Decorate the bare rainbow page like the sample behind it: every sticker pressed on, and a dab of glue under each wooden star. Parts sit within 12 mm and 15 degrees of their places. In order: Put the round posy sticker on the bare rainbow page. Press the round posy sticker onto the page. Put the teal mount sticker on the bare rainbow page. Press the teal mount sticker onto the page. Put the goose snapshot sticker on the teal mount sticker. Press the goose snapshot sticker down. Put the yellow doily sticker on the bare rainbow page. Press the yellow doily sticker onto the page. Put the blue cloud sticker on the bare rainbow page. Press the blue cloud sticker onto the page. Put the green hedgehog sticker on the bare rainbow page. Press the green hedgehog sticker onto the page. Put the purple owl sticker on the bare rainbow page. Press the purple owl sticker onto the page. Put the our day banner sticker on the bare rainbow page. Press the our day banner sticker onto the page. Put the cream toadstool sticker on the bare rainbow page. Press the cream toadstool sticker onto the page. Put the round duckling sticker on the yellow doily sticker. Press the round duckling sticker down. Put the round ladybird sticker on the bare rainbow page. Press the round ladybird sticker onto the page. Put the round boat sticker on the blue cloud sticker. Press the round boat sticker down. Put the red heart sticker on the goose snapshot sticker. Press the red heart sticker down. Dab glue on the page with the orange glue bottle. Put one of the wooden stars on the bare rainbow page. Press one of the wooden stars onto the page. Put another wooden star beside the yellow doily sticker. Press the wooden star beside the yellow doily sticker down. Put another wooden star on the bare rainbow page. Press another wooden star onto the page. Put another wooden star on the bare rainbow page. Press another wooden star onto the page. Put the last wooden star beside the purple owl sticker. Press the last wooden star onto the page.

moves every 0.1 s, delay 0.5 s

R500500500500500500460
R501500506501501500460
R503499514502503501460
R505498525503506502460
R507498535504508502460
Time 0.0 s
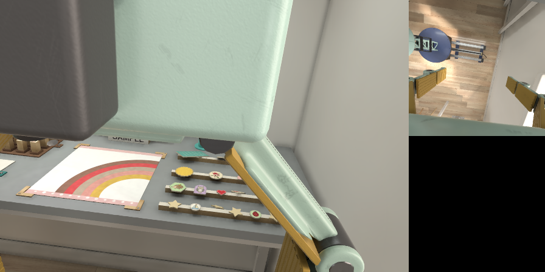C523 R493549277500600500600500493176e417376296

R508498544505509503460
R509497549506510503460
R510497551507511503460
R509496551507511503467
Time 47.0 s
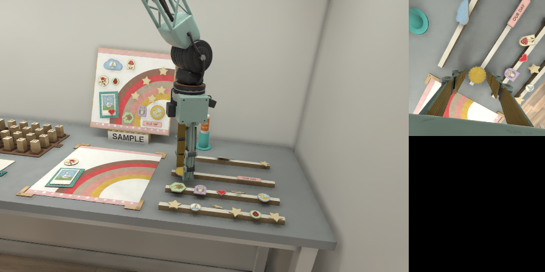C523 R495607437500600500533500405072e433433390

hold
hold
hold
R500500500500500500495
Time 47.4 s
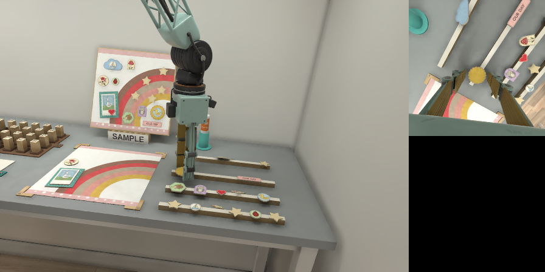C523 R495607437500600500533500405062e433433390

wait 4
R500492500
R498483499
R490478495
R480480490
R468487484
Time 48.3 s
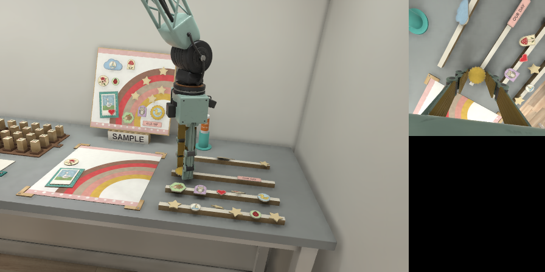C523 R495607437500600500533500405056e433433390

R459493479
R456498478
R455500477
R456504477
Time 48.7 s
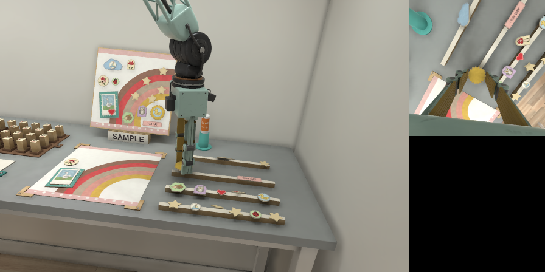C523 R492600435501600500533500405056e428426387

R459508478
R467516483
R477523489
R488523494
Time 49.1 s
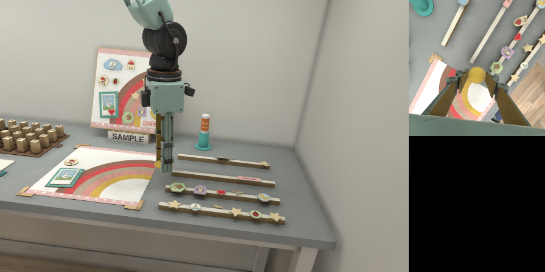C523 R475598426502600501533501405056e418416382

R496517497
R499510499
R500507500500499500510
R500503500500499500508
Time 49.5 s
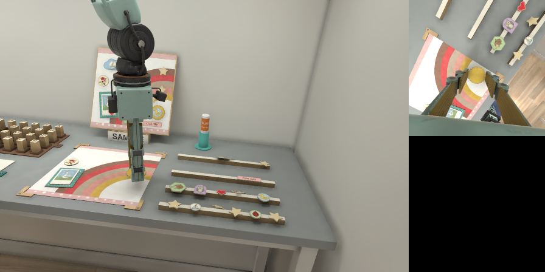C523 R459603417502600501533500405056e415414382

R500501500500500500500
hold
hold
hold
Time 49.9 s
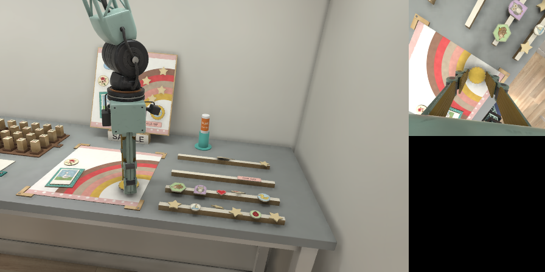C523 R457610416500600500533500406056e418418385

hold
hold
R500497500
R500495500500500500490
R500495500500500500462
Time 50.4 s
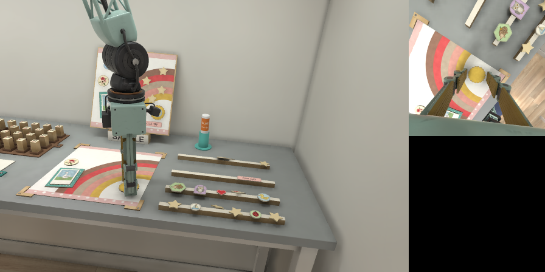C523 R457610416500600500533500406064e418418385

hold
hold
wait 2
R500501500
R500506500
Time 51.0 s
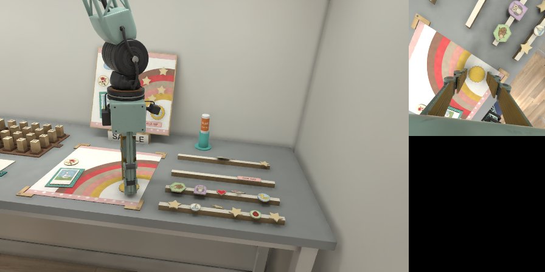C523 R457608416500600500533500406058e417417384

R500510500
R500508500
hold
hold
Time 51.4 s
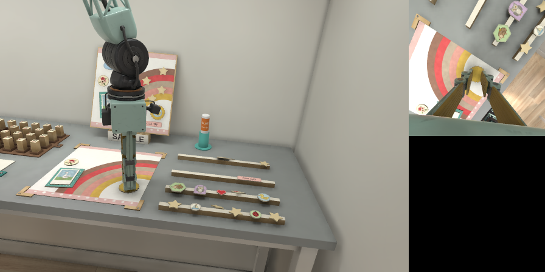C523 R457608416500600500533500406026e418417384

R500498500
R500487501
R503474502500495500500
R509467506500490499540
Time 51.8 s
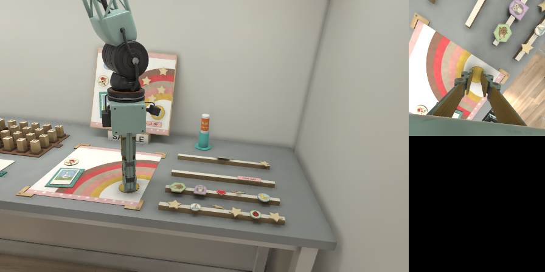C523 R457609416500600500533500406026e418418384

R522470515500486499540
R534477523499484500540
R543489528499484500540
R546497531500483499538
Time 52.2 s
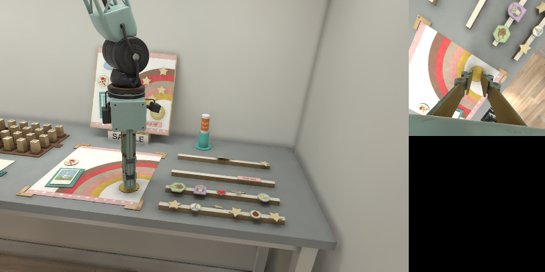C523 R457604416500600500536500407026e415414382

R546500531500483499500
R546501531500483498500
R546501531501483497500
R546501531501484497500
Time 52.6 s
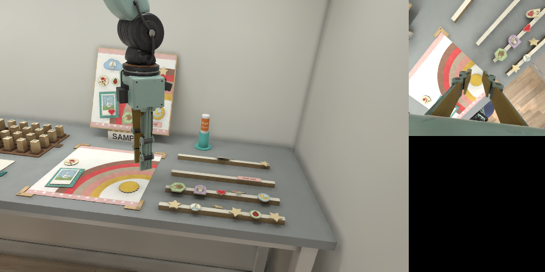C523 R470593425501600499556499417051e415414382

R546500530501484498500
R546501531501483498500
R546501531501483497500
R546501531501483497500
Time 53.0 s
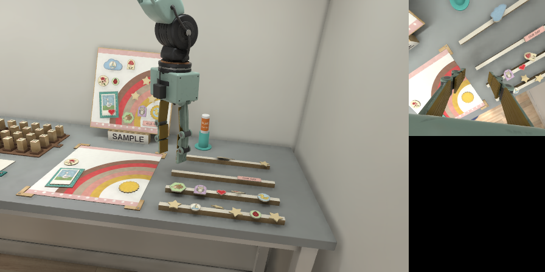C523 R489593439501600499576498435075e424425389

R547502531501483497500
R545505529501484497500
R537509524501487497500
R527513518501490497500
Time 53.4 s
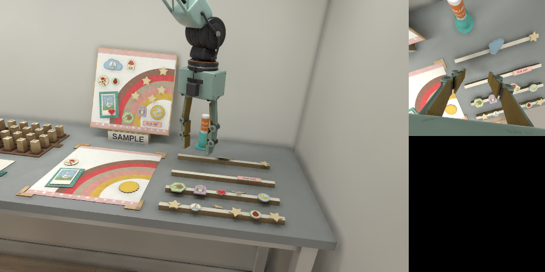C523 R509593453501600498590498456075e434438396

R515514511501494497500
R505513505
R501508502
hold
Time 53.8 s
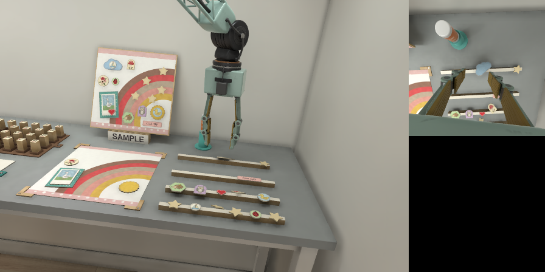C523 R526595466502600498597498478075e443455403

hold
hold
R501505500
R502511501500499500500
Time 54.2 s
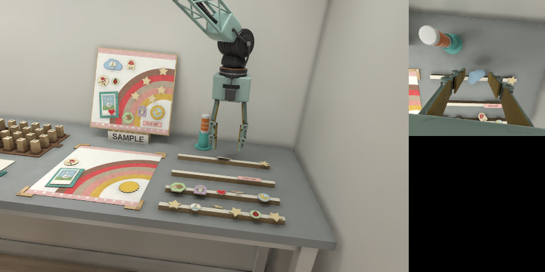C523 R530600469504600499598496483075e445460405

R502516501
R502517501500499500500
R502513501
R501510501
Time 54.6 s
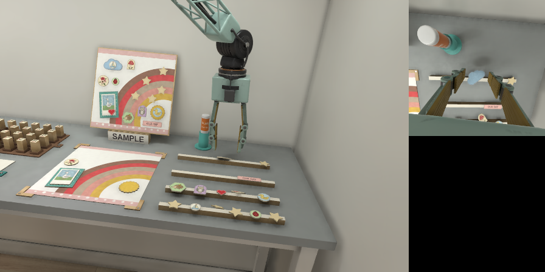C523 R530600469505600499598495483074e445460405

R500506500
R500504500
R500502498
R500500497
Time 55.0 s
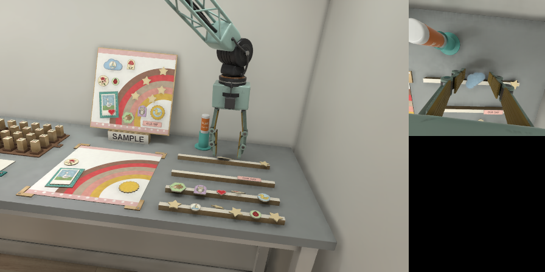C523 R531607470504600499599496484075e447465407

hold
hold
hold
R500500499500499501481
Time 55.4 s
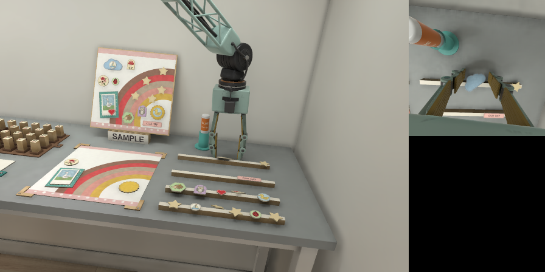C523 R531609470505600499599495484075e447465407

hold
R500501500500500500500
hold
hold
hold
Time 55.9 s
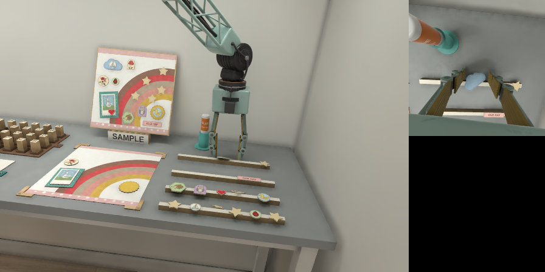C523 R531609469504600499599495485075e448465406

hold
R500500500500500500494
hold
hold
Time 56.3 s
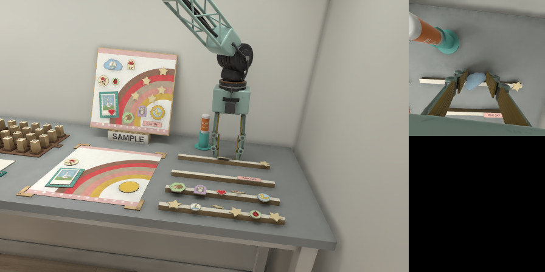C523 R531609469504600499599496485060e448465406

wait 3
R500489500
R498478500
R490473499500503500500
R479478499500505501500
R465485500500506501500
R454491500500508501500
R448497500499508501500
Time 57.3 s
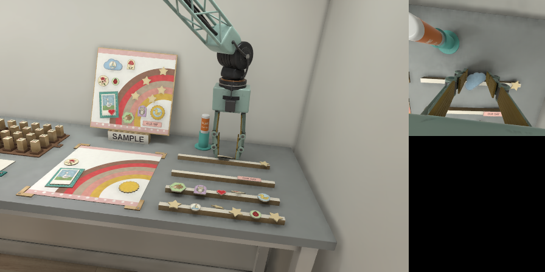C523 R531604469504600500599495485059e446462405

R448498499499508502500
R449500500500508503500
R449500499500508503500
R448500499500508503500
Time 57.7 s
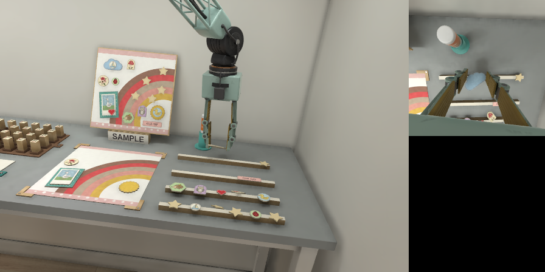C523 R517598468505600500597495475059e437449404

R448500499499508503500
R449500499499508503500
R449500500500508502500
R449500500500508502500
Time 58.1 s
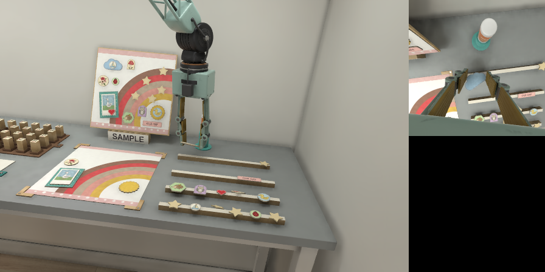C523 R494597467505600501593496463059e425437404

R449500500500508503500
R449501499499508503500
R448500499499508503500
R448500499500508502500
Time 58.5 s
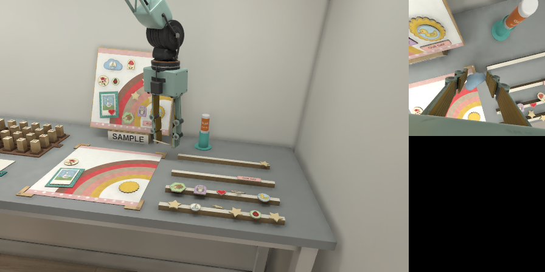C523 R471597466504600500588497452059e413428405

R449500499500508502500
R449501500500508503500
R451504501500508503500
R457511500500507503500
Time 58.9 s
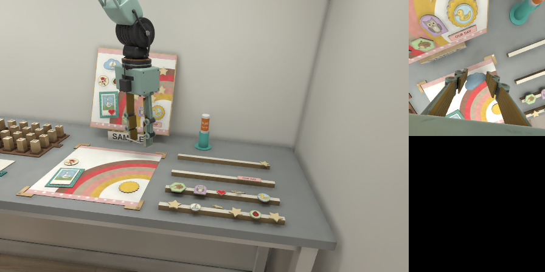C523 R449597465503600500581498441059e401421406

R467518500500506502500
R481520500499505502500
R492517500500503502500
R498510500
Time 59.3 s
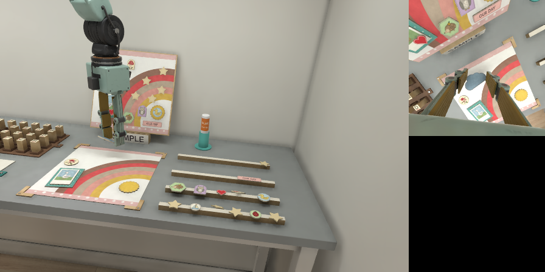C523 R426598464502600501573499431059e390416407

R499503500
hold
hold
R501505501
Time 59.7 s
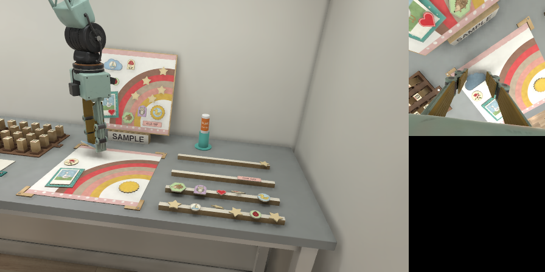C523 R417606463501600500568499426059e387419412

R501509501
R500509500
R498505499
R498502499500500500500
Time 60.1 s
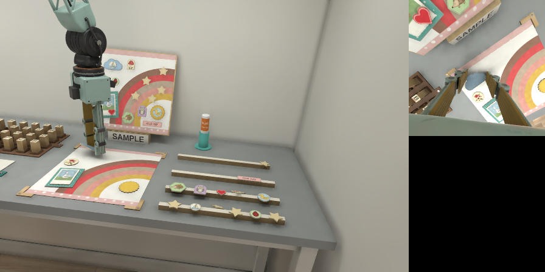C523 R416606463500600501568500426059e388419412

R499502499500500500510
R499501499500500500508
hold
hold
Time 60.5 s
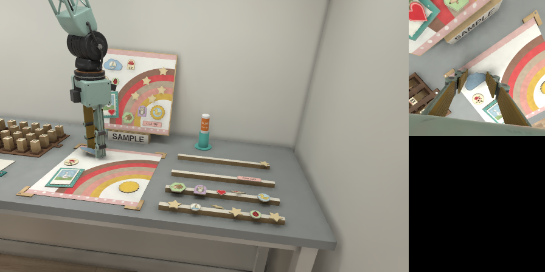C523 R416610463500600501568500426059e389421414

hold
hold
R500497500
R500495500
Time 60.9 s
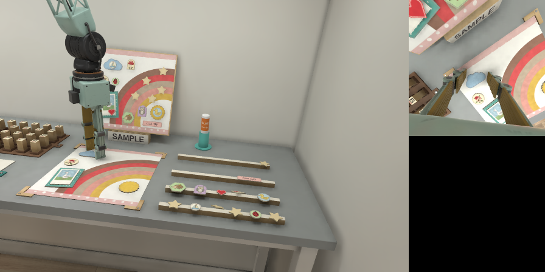C523 R416610463500600500568500426067e388421414

R496496497
R493499495
R492500494
R493500494
R496500496
hold
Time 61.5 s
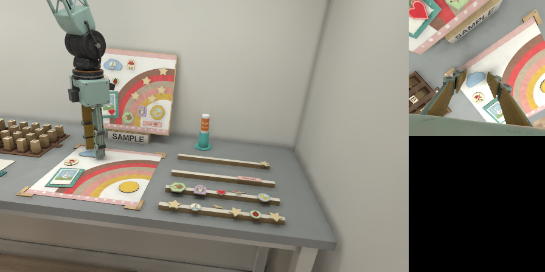C523 R415608462500600500568500426067e388420413

R500500500
R500500500499500501463
hold
R500500501500500500500
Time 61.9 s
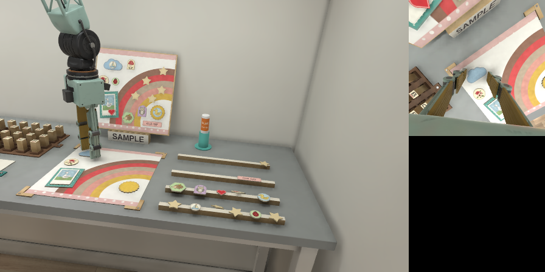C523 R412608460501600501568500426067e386419412

hold
R500500500
hold
hold
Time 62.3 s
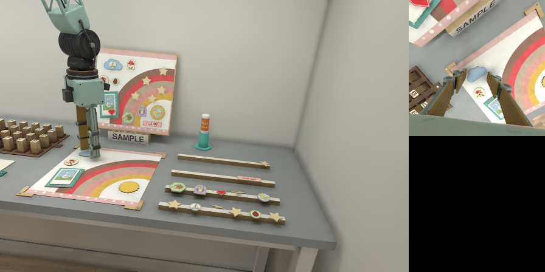C523 R412608460500600500568500426063e386419413

hold
R500503500
R500508500
R500509500
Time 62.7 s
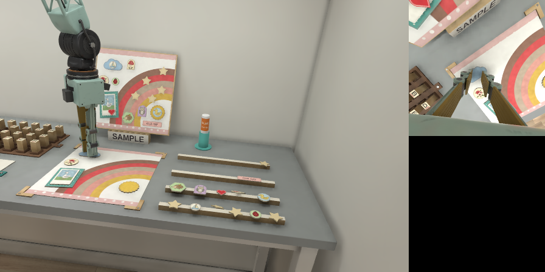C523 R412608460500600500568500426030e386419413

R500508500
hold
hold
R500498500
R501488499500501500500
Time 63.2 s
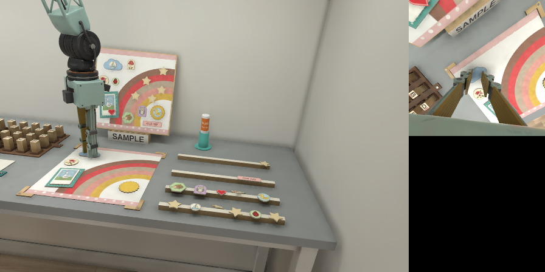C523 R412609460500600500568500426030e387419413

R506476496500504500500
R513471492500508500527
R526477483500510500500
R538486476500512500500
R545494472500513501500
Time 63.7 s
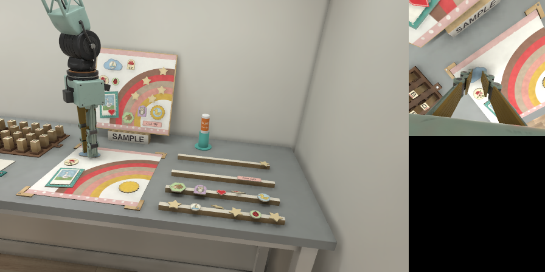C523 R413607460500600500567500426030e386418412

R545499472499513500500
R545501472499513499500
R544500472499513499500
R545500471499513499500
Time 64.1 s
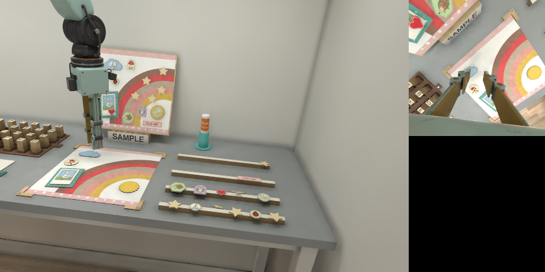C523 R424597454500600501556500417057e389412401

R545501471499513499500
R545501472499513498500
R545500472499513498500
R545500472499513498500
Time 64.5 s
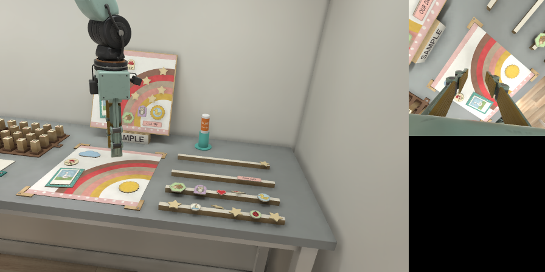C523 R444597442499600501538501407057e402413393

R546500472499513498500
R544501472499513499500
R543502472499513499500
R537506477499511498500
